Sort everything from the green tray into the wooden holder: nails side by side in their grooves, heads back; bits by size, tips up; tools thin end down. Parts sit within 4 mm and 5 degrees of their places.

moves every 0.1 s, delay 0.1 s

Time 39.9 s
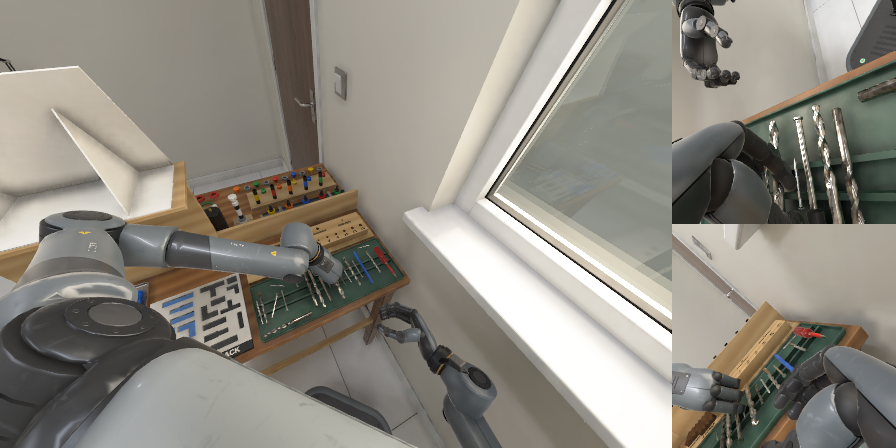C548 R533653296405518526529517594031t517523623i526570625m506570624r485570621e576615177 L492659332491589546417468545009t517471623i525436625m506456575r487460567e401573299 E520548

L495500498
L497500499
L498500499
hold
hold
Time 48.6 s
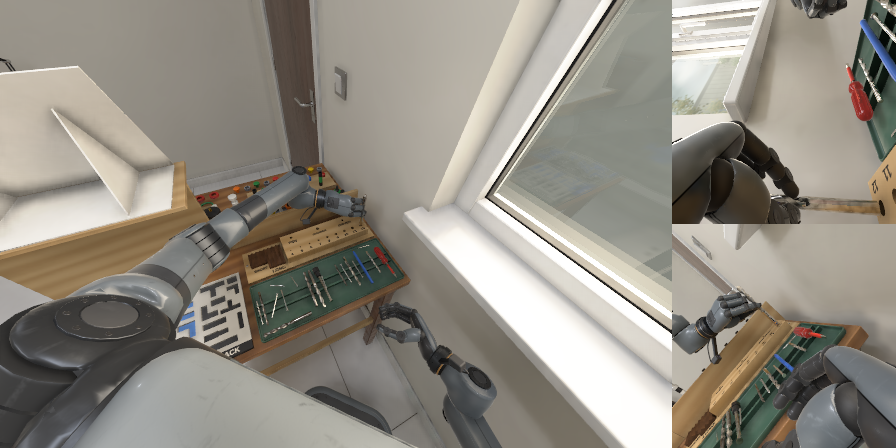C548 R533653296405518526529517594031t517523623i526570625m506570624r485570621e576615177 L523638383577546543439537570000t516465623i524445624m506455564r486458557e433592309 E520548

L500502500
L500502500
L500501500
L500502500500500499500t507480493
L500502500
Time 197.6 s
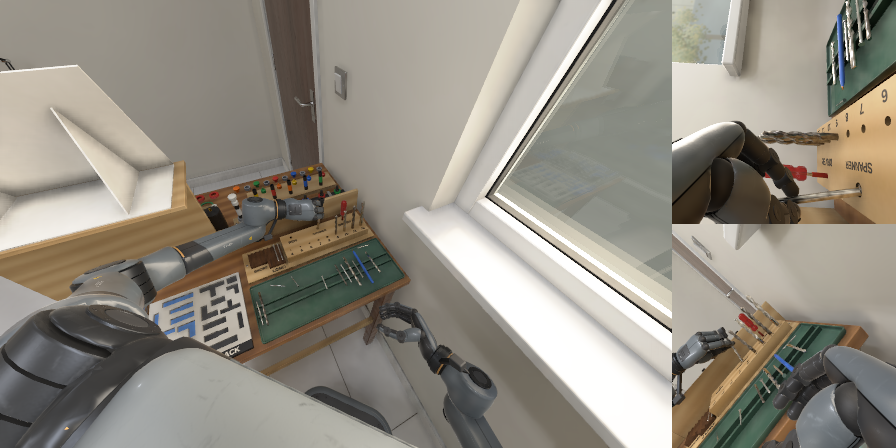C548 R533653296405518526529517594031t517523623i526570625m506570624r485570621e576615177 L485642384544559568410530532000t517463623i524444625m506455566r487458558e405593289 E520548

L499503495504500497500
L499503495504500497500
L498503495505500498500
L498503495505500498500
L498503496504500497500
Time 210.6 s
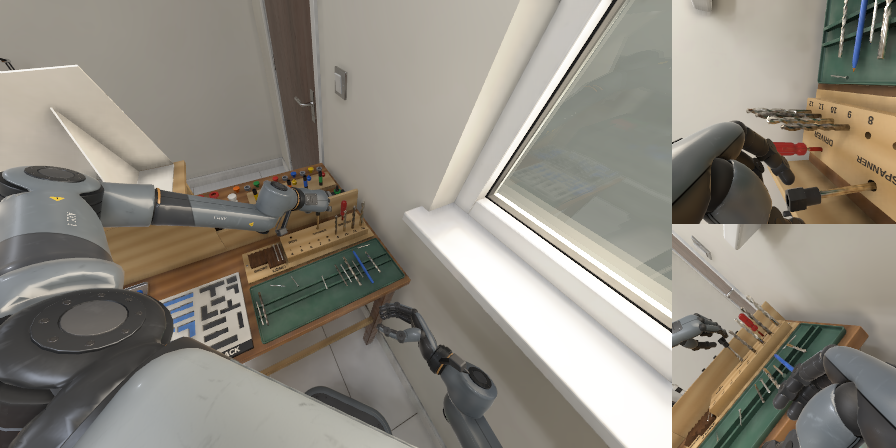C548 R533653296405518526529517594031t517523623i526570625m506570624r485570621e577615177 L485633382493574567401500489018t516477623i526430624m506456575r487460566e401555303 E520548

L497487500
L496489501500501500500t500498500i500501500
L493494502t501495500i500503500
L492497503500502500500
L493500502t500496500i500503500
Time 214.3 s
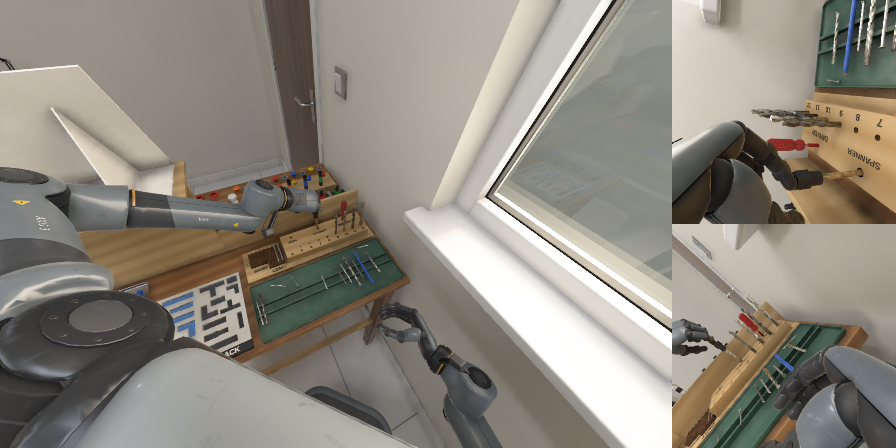C548 R533653296405518526529517594031t517523623i526570625m506570624r485570621e576615178 L478630378494574567400500492009t517472624i525436625m506456575r487460567e396552298 E520548

hold
Li500500501
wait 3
L499500501
Li500499500
hold
Li500499499
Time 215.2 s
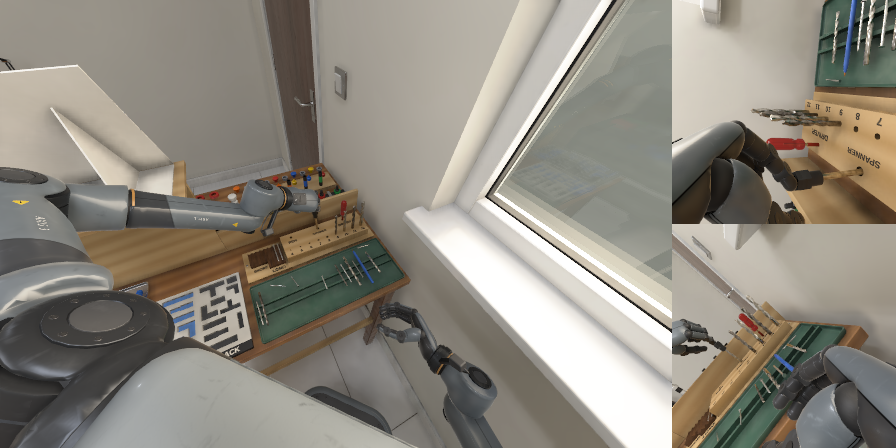C548 R533653296405518526529517594031t517523623i526570625m506570624r485570621e576615177 L478630379494574567400500492009t517472624i525436626m506456575r487460567e396552297 E520548

hold
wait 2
L500499499
Li500501501
L500499500i500501500
hold
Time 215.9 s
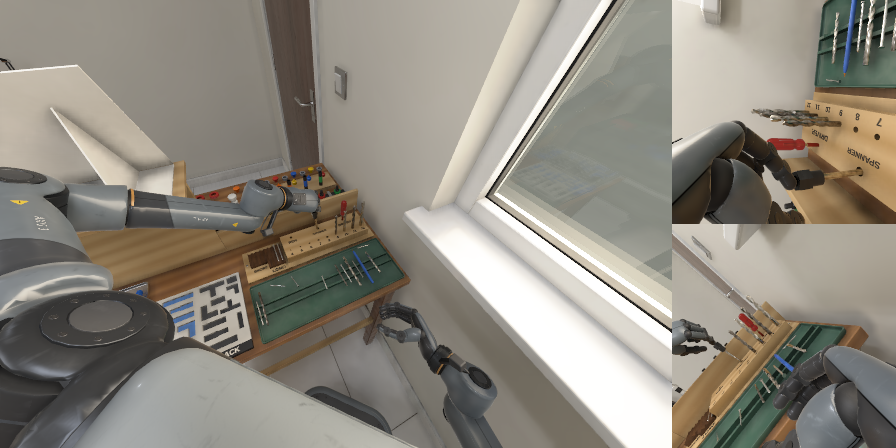C548 R533653296405518526529517594031t517523623i526570625m506570624r485570621e576615177 L478630378494574567400500492009t517472624i525435625m506456575r487460567e396552297 E520548

hold
L500499500
hold
L500499500
L500499500
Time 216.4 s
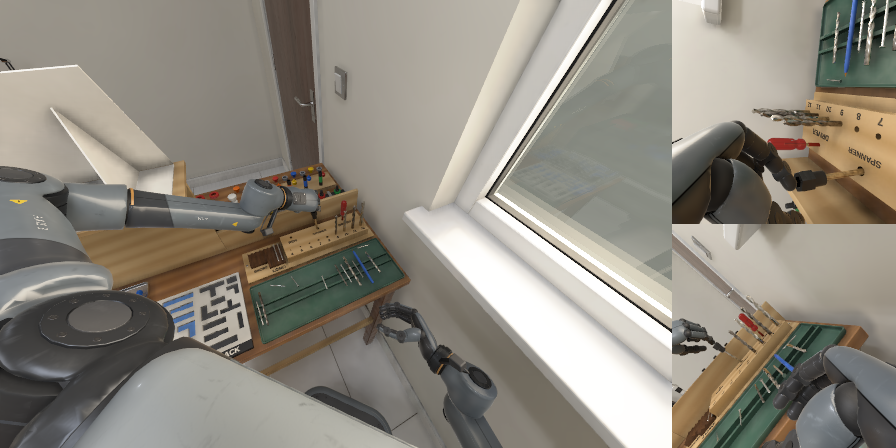C548 R533653296405518526529517594031t517523623i526570625m506570624r485570621e576615177 L478630379494574567400500492009t517472624i525436625m506456575r487460567e396551297 E520548

L500498500
L500497500
L500495500
L500494500
hold
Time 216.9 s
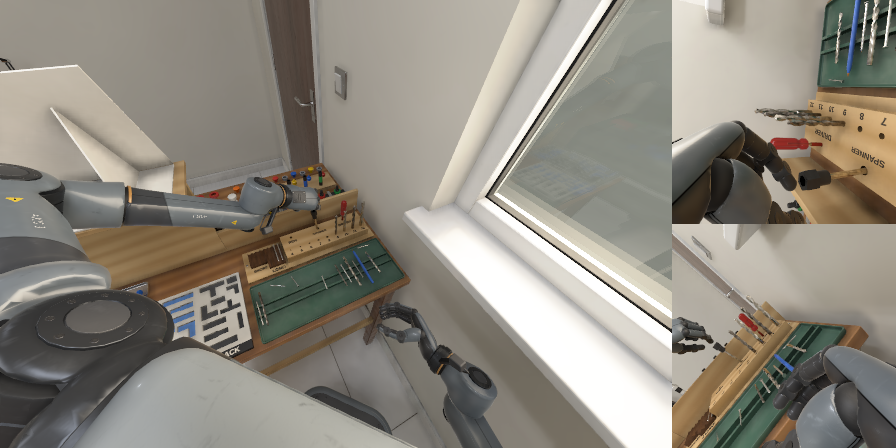C548 R533653296405518526529517594031t517523623i526570625m506570624r485570621e577615177 L478628379494574567400500492009t517472624i525436625m506456575r487460567e396550297 E520548

L500499499
hold
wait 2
L500501500
L499502500
L499502499
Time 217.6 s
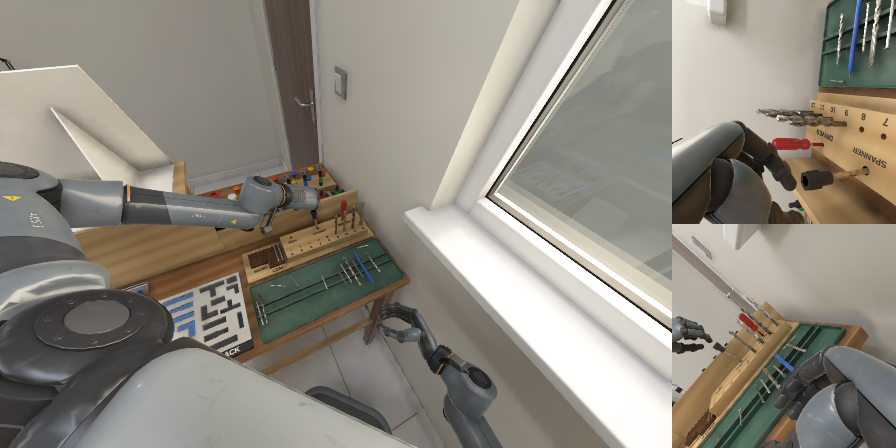C548 R533653296405518526529517594031t517523623i526570625m506570624r485570621e576615177 L478628378494574567400500492009t517472624i525436625m506456575r487460567e395549297 E520548

L499503499
L499502499
L500502499
hold
L500502499
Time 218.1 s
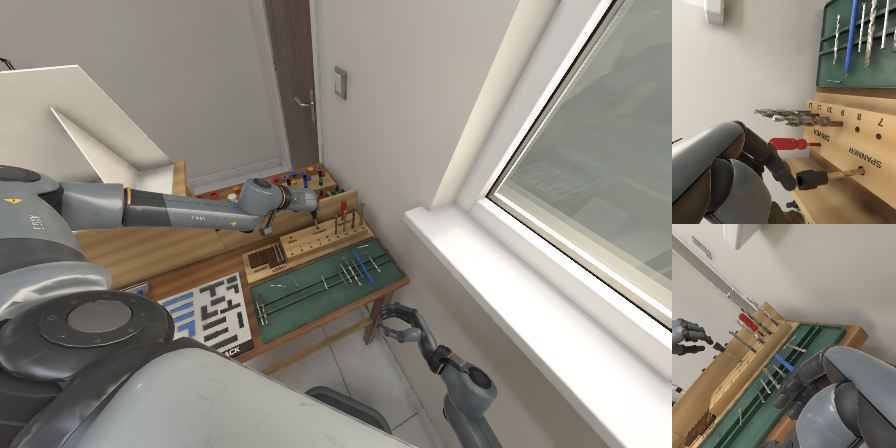C548 R533653296405518526529517594031t517523623i526570625m506570624r485570621e577615177 L477629378494574567400500492009t517472624i525436625m506456575r487460567e395550297 E520548

L500503500
L500503500
L500502500
L501502501
L502501502
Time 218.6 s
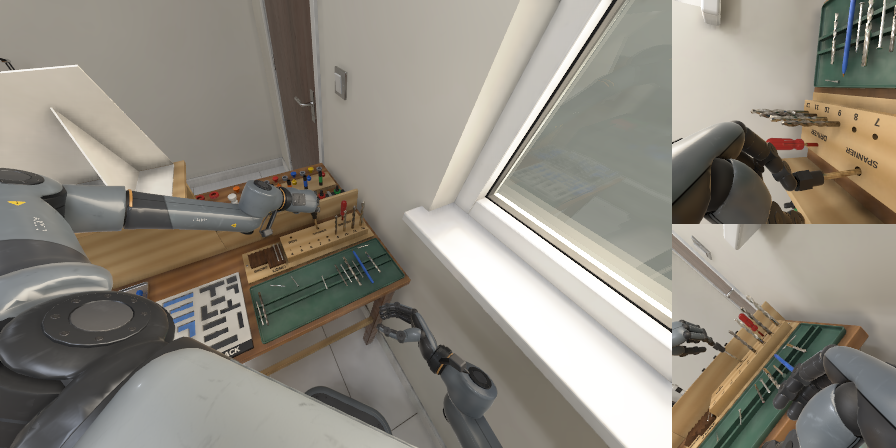C548 R533653296405518526529517594031t517523623i526570625m506570624r485570621e577615177 L477630378494574567400500492009t517472624i525436625m506456575r487460567e395552297 E520548

L503500504
L504500506
L504500508
L505501508
L505501507i500499501
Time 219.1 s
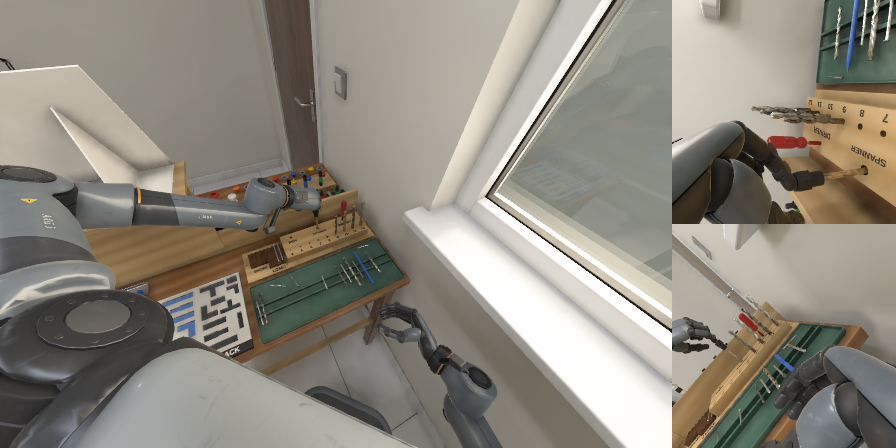C548 R533653296405518526529517594031t517523623i526570625m506570624r485570621e576615177 L479630381494574567400500492009t517472624i525436624m506456575r487460567e397552299 E520548

L504500506
L503500505
L502500503
L501500501
L500500499
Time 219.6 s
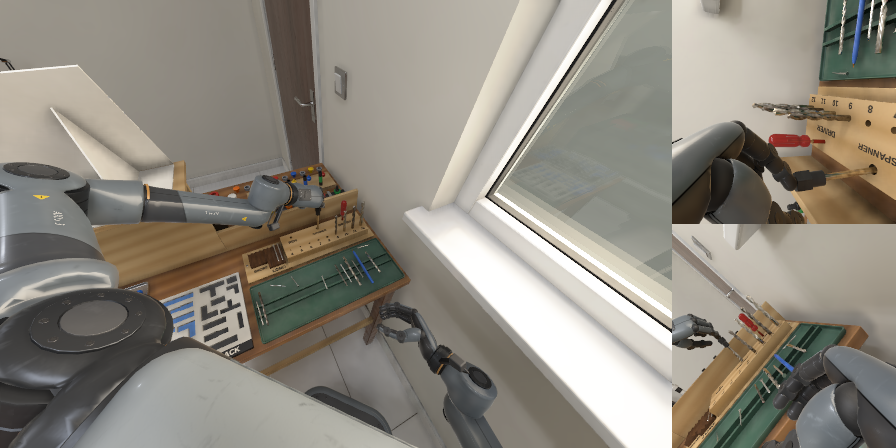C548 R533653296405518526529517594031t517523623i526570625m506570624r485570621e576615177 L481631384494574567400500492009t517472624i525436625m506456575r487460567e399553301 E520548

L499500498
L498500496i500500499
L497500495
L497500494
L497500494
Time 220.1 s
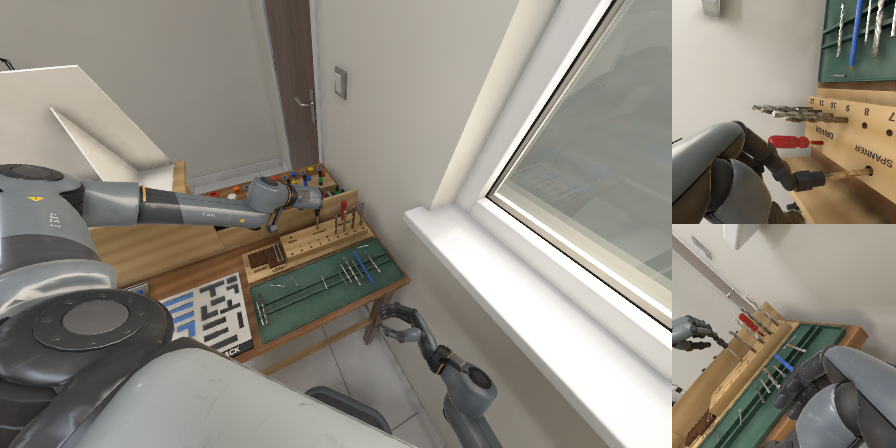C548 R533653296405518526529517594031t517523623i526570625m506570624r485570621e576615177 L480631382494574567400500492009t517472624i525436624m506456575r487460567e398553300 E520548

L497500495
L497500495
L498500495
L499500497i500499501
L499500498
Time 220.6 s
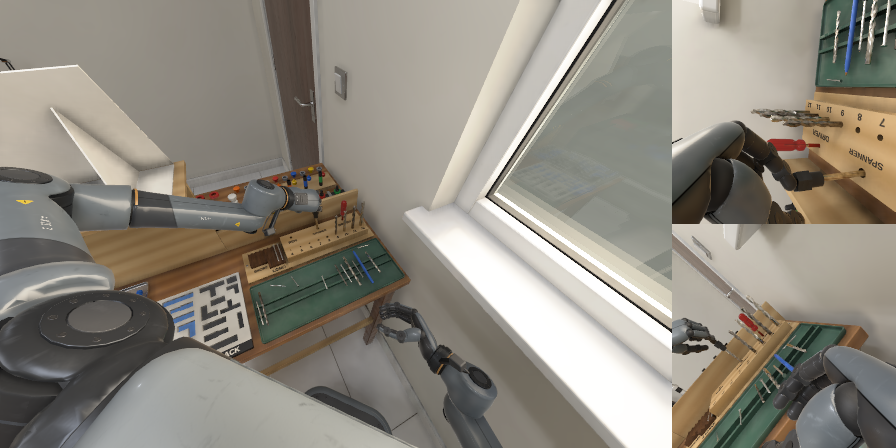C548 R533653296405518526529517594031t517523623i526570625m506570624r485570621e577615178 L479630379494574567400500492009t517472624i525436624m506456575r487460567e396552298 E520548

hold
hold
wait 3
L499500501
hold
hold
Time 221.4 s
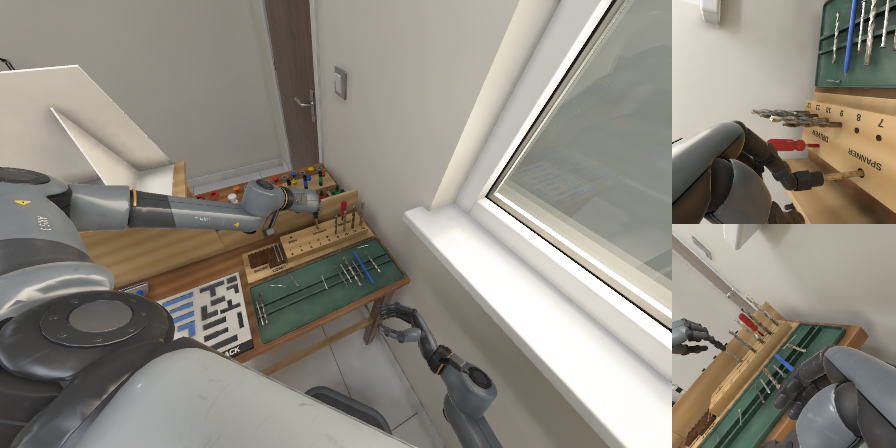C548 R533653296405518526529517594031t517523623i526570625m506570624r485570621e576615178 L478630379494574567400500492009t517472624i525435625m506456575r487460567e396552298 E520548

hold
Li500501500
hold
Li500501499
L499500500
hold
L500499500
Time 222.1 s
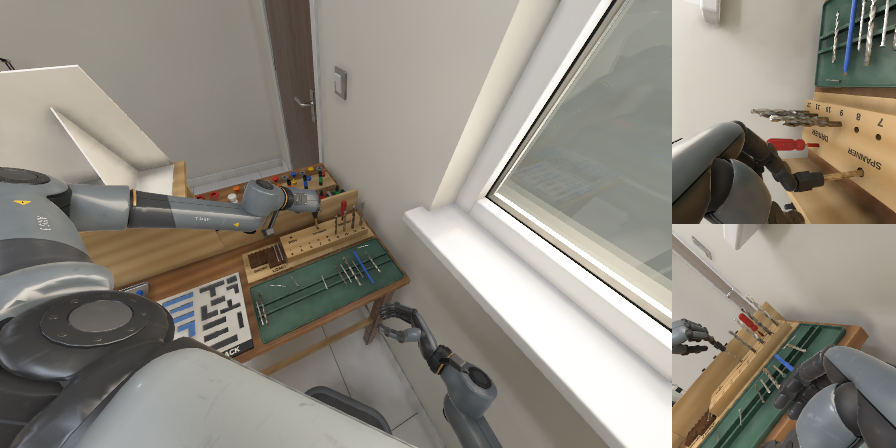C548 R533653296405518526529517594031t517523623i526570625m506570624r485570621e576615177 L478630379494574567400500492008t517472624i525437624m506456575r487460567e396552298 E520548

Li500499501
L500499500
hold
hold
L500499500
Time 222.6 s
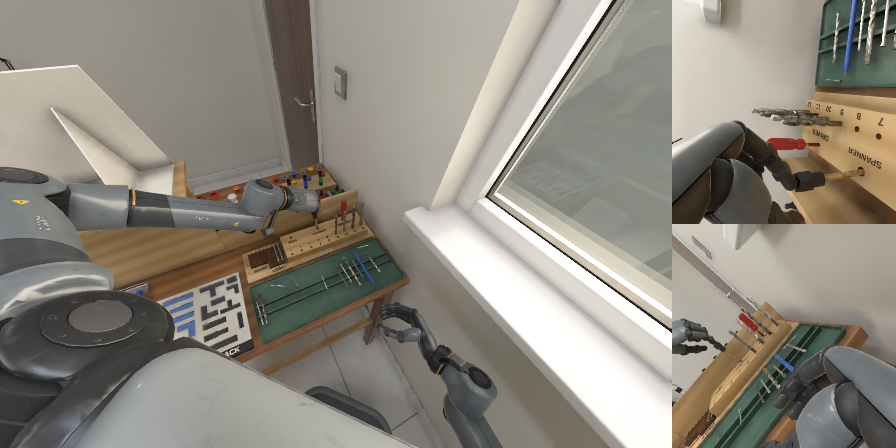C548 R533653296405518526529517594031t517523623i526570625m506570624r485570621e576615177 L478630379494574567400500492009t517472624i525436625m506456575r487460567e396552298 E520548

hold
L500499499
L500498499
L500498500
L500497500
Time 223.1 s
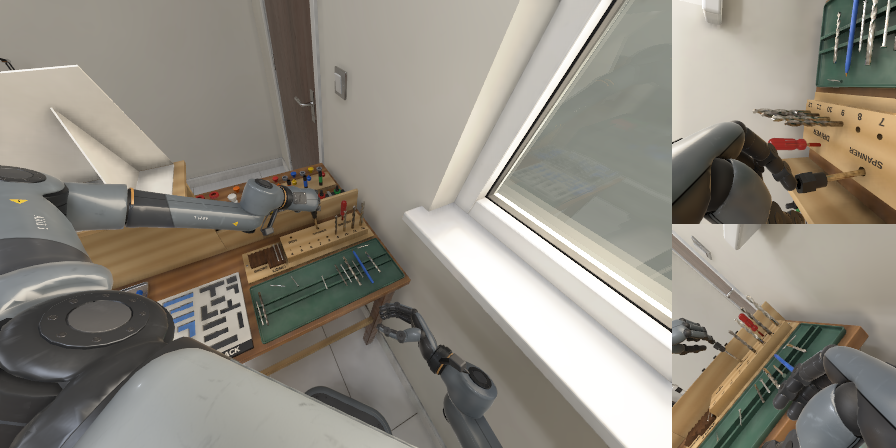C548 R533653296405518526529517594031t517523623i526570625m506570624r485570621e576615177 L478629379494574567400500492009t517472624i525436625m506456575r487460567e396551297 E520548

L500495500
L500494500
hold
hold
L500500500
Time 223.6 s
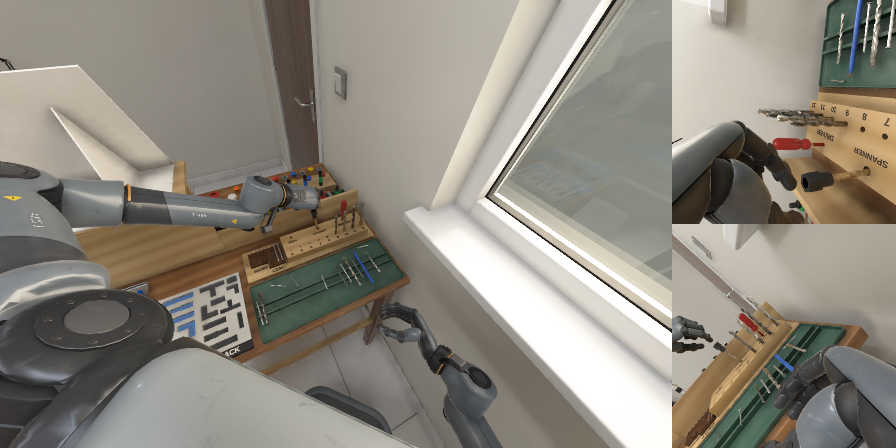C548 R533653296405518526529517594031t517523623i526570625m506570624r485570621e576615177 L478627379494574567400500492009t517472624i525436625m506456575r487460567e396550297 E520548

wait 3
L500501500
hold
L499502500
L499503499
hold
L500501500
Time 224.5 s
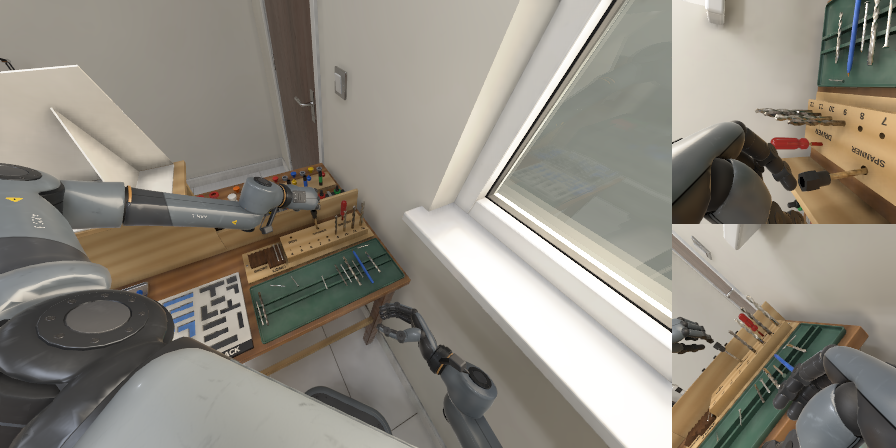C548 R533653296405518526529517594031t517523623i526570625m506570624r485570621e576615177 L477629379494574567400500492009t517472624i525436625m506456575r487460567e395550297 E520548

L500501500
L500502500
L500503500
L500503500
L500503500
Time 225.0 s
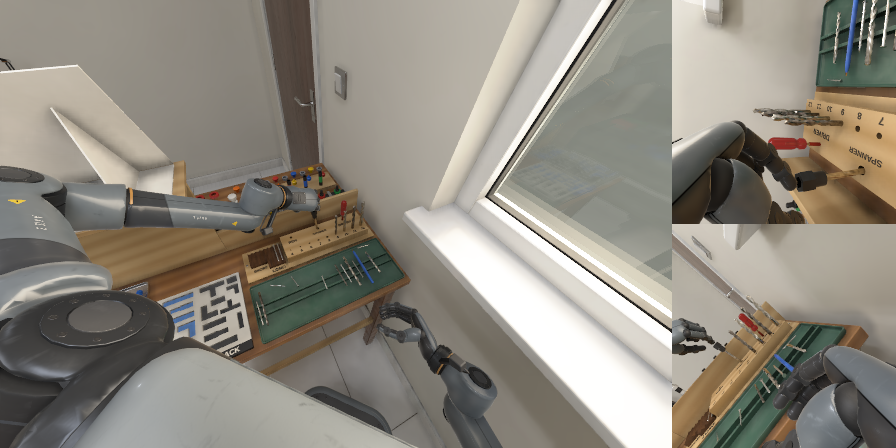C548 R533653296405518526529517594031t517523623i526570625m506570624r485570621e576615177 L477629379494574567400500492009t517472624i525436625m506456575r487460567e395551297 E520548

L501502501
L502501502
L503500504
L504500505
L505500506
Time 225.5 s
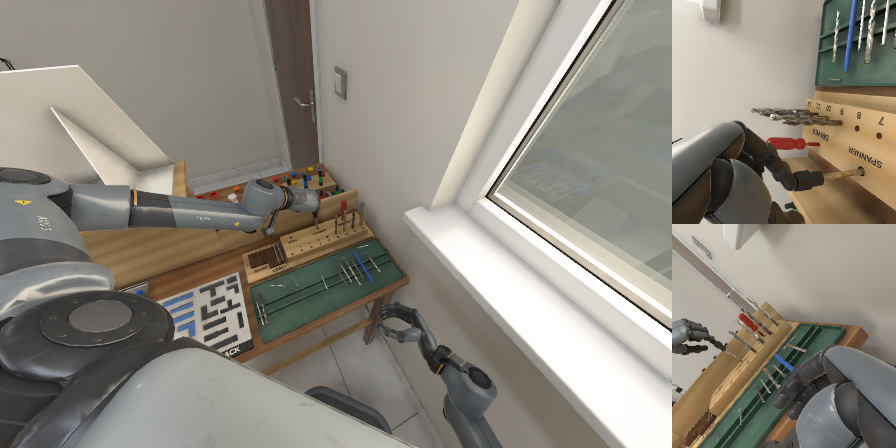C548 R533653296405518526529517594031t517523623i526570625m506570624r485570621e577615178 L478630380494574567400500492009t517472624i525436625m506456575r487460567e396552298 E520548

L505500507
L505501507
L504500506
L503500504
L502500502
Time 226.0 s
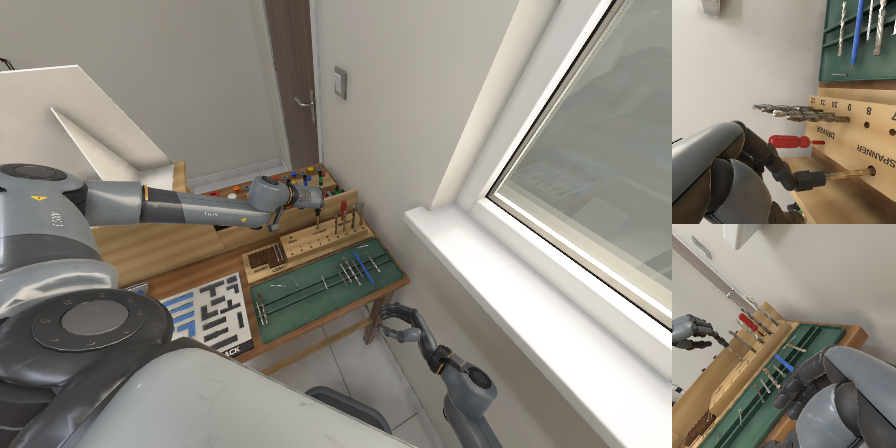C548 R533653296405518526529517594031t517523623i526570625m506570624r485570621e576615177 L481630383494574567400500492009t517472624i525436625m506456575r487460567e399553301 E520548

hold
L500500499i500499500
L499500497
L498500496
L497500495
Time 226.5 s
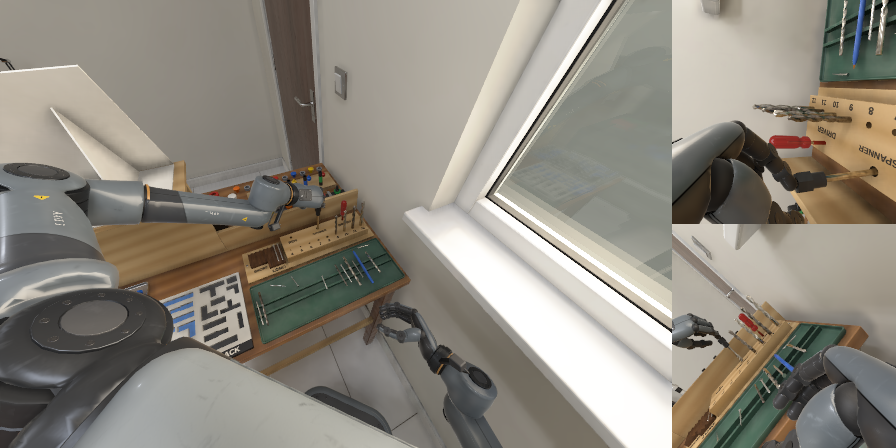C548 R533653296405518526529517594031t517523623i526570625m506570624r485570621e576615177 L481631383494574567400500492009t517472624i525436625m506456575r487460567e399553301 E520548

L497500494
L497500494
L497500495
L497500495
L498500495
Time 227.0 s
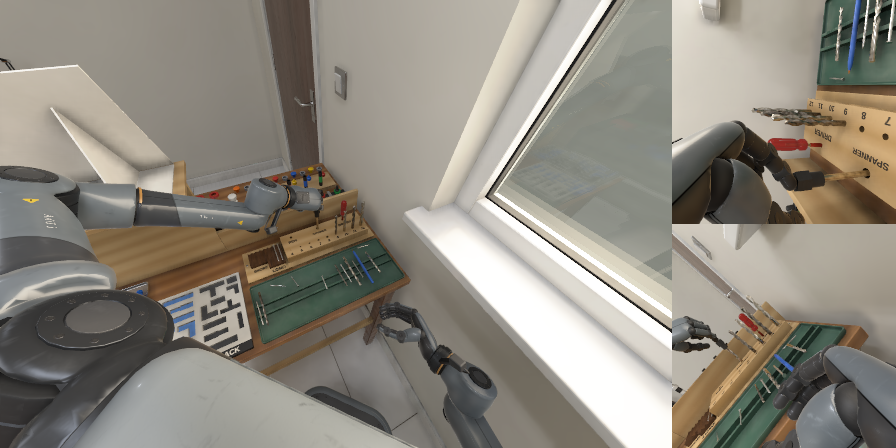C548 R533653296405518526529517594031t517523623i526570625m506570624r485570621e576615177 L479630380494574567400500492009t517472624i525436625m506456575r487460567e397553299 E520548

L499500497
L499500498
hold
hold
hold
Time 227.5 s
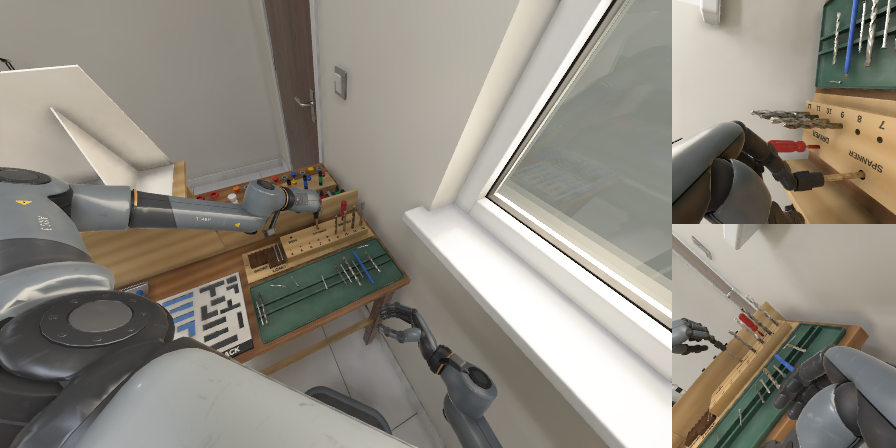C548 R533653296405518526529517594031t517523623i526570625m506570624r485570621e576615177 L479630378494574567400500492009t517472624i525436625m506456575r487460567e396552298 E520548

hold
L499500501
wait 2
L499500500
hold
L499500500
hold
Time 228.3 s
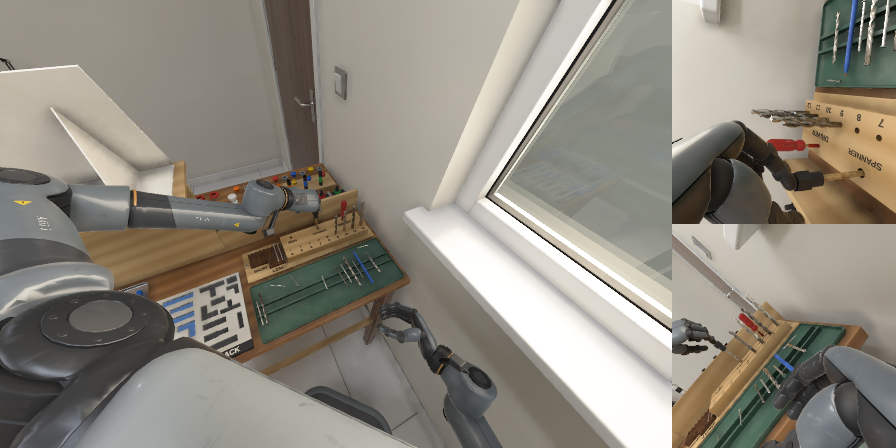C548 R533653296405518526529517594031t517523623i526570625m506570624r485570621e576615177 L478630379494574567400500492009t517472624i525436625m506456575r487460567e396552298 E520548

Li500501500
L500499500
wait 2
Li500499500
hold
L500499500
hold
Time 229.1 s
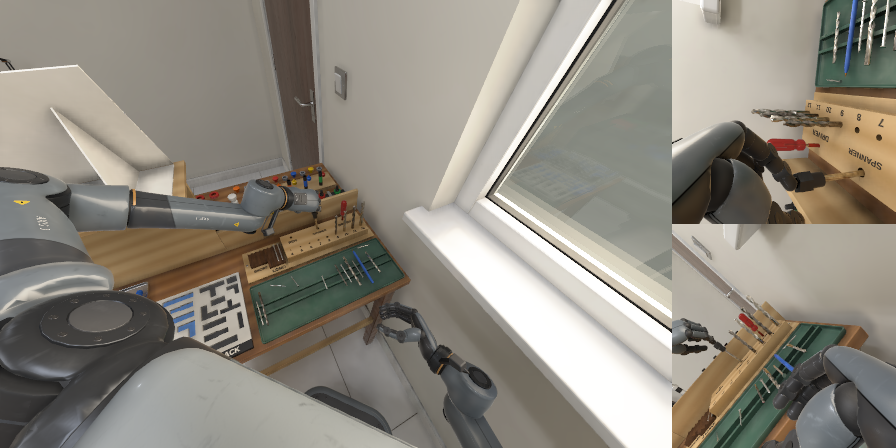C548 R533653296405518526529517594031t517523623i526570625m506570624r485570621e576615177 L478630379494574567400500492009t517472624i525436625m506456575r487460567e396552298 E520548

L499499500
hold
L500499500
hold
L500498500
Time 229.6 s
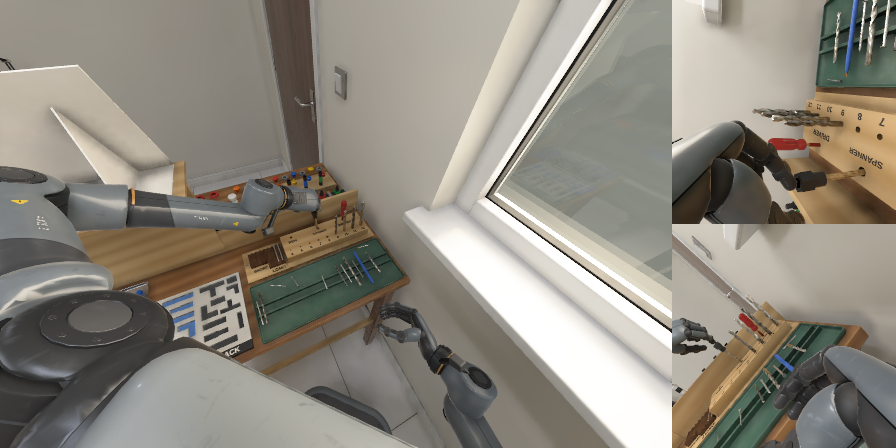C548 R533653296405518526529517594031t517523623i526570625m506570624r485570621e577615177 L478630379494574567400500492009t517472624i525436625m506456575r487460567e396552297 E520548

L500496499
L500495499
L500495500
L500496500
hold
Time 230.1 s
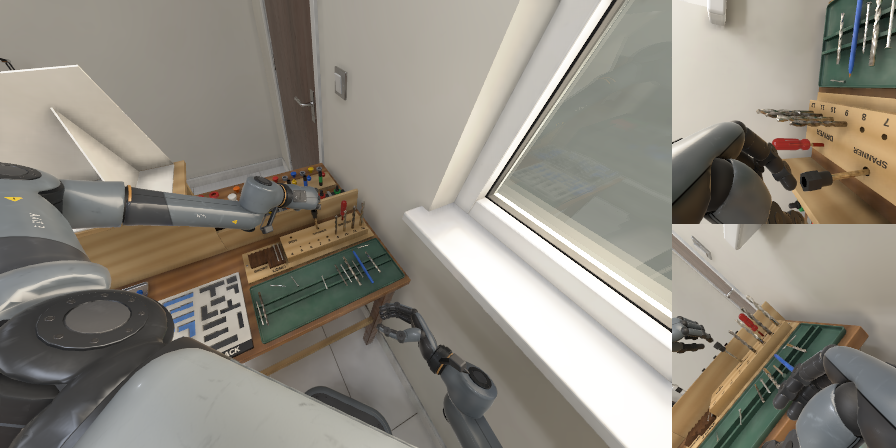C548 R533653296405518526529517594031t517523623i526570625m506570624r485570621e577615177 L478627379494574567400500492009t517472624i525436625m506456575r487460567e396550297 E520548

L500500500
hold
Le502496502
L502497497
L505493493
L510496484497498501500
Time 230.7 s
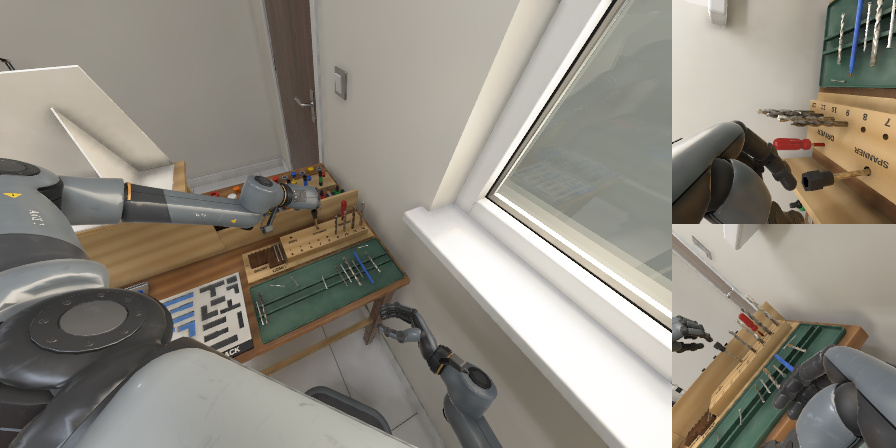C548 R533653296405518526529517594031t517523623i526570625m506570624r485570621e576615177 L478627378494574567400500492009t517472624i525436625m506456575r487460567e396548298 E520548

L515501478493495502500
L519508472489492504500
L522514467485489505500
L523518465481488505500
L523521464479488504500
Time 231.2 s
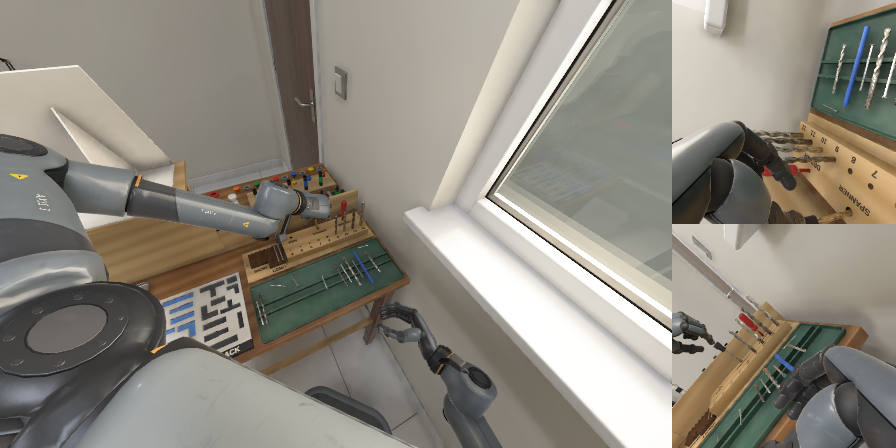C548 R533653296405518526529517594031t517523623i526570625m506570624r485570621e576615178 L486629365484583553402493481009t517472624i525436625m506456575r487460567e401543303 E520548

L523524464479487504500
L523525465478487504500
L521526468478488503500
L519526472480489502500
L515523478483490501500
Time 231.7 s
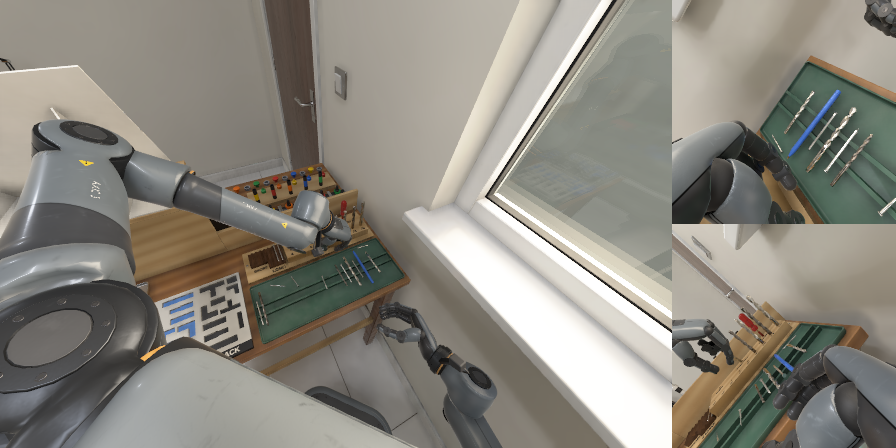C548 R533653296405518526529517594031t517523623i526570625m506570624r485570621e576615177 L498643345469595511410475465009t517472624i525436625m506456575r487460567e415545314 E520548

L510519485486492500500
L505514492491495500500
L502508497495498500500
L501503499
hold
